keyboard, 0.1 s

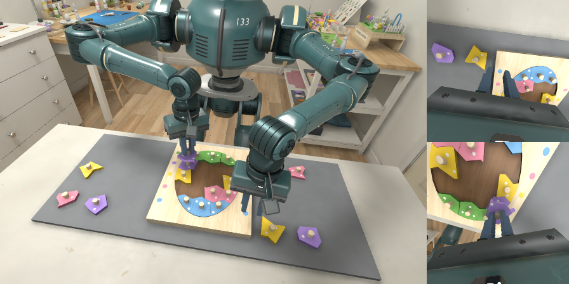R -58 443 483, -1 100 1, -89 0 -45, 12. L 106 445 294, -1 100 0, -97 -1 26, 24. Base. Camera 529, 2 65 76, 100 -4 0

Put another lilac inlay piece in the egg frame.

R> d11 f4 s4 q3 x12 L> d14 f8 s4 e1
